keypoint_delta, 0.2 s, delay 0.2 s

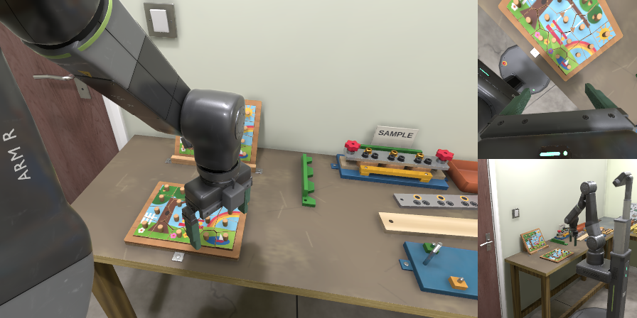R -27 402 333, 0 100 0, 71 0 71, 110. Base. Camera 1331, 1 60 80, 100 -2 0

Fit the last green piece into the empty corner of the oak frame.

done
